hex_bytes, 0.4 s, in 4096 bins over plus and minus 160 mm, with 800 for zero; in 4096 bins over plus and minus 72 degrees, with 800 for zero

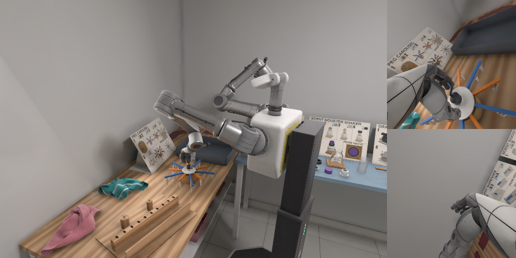R 420 240 1798, -57 -8 82, 73 42 55, 104, tips 9 -10 133, 25 112 135, 7 113 135, -11 113 131. L -26 766 1366, 0 100 0, 50 0 -87, 58, tips 13 -14 134, 25 -88 135, 6 -89 136, -11 -88 132. Base. Camera 893, 0 36 93, 100 0 0

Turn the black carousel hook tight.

8007FB7FD8008008000008008008008008008008008008008008008007F57FE5978008008006E48008008008008008008008008007FF7ED801800800800
